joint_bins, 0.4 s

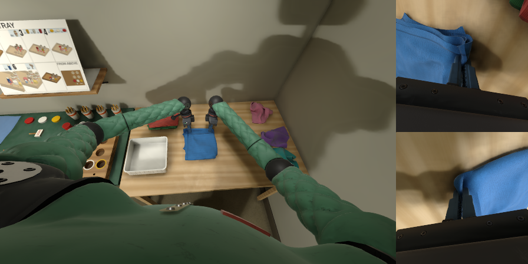R joints 36 6 -52 69 45 -98 -61, 725 75 810, -30 6 -95, -92 -28 27, 5. L joints 37 38 -62 87 68 -81 -37, 689 206 808, -23 -20 -95, 94 22 -27, 5. Torso joints 932. Base. Camera 134 20 1678, 53 12 -84, 23 -97 0

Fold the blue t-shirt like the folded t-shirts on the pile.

129 127 128 127 129 127 127 0 128 128 128 127 128 128 128 0 128 128 128 128
